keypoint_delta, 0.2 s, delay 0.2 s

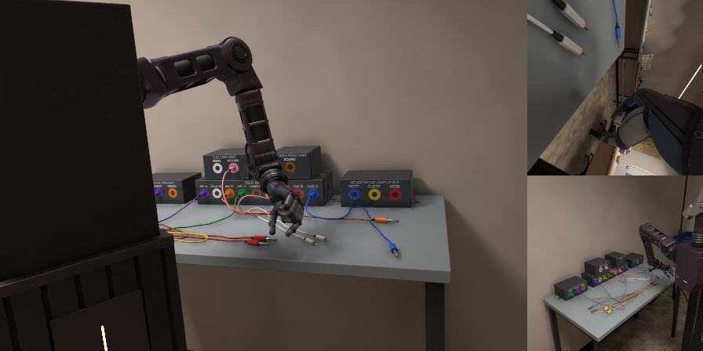R 13 295 888, -37 63 -68, 88 1 -48, 13, tips 13 21 105, 13 57 105, 5 37 62, -8 34 56, -18 33 50. Base. Camera 363, -2 19 98, 100 8 0

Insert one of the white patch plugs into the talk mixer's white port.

R500504543549499471564499489t500500500i500501500m500500500r500500499l500500500 B500500500
